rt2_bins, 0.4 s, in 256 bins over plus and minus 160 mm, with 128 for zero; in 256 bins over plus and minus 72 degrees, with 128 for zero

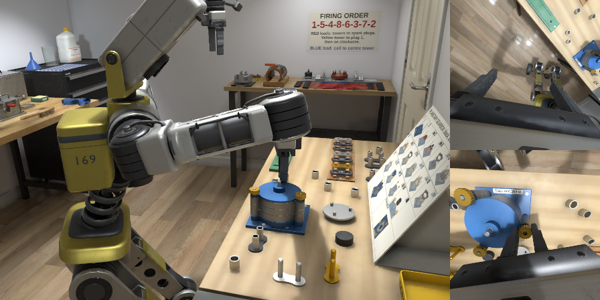R 432 -43 924, -1 0 -100, 26 97 0, 26. L 338 341 1229, 0 0 -100, 0 -100 0, 110. Base. Camera 54 -972 1366, 21 91 -35, 97 -24 -3

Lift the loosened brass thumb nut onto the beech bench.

0 128 128 130 128 128 217 255 128 128 128 128 128 128 0 128 128 128
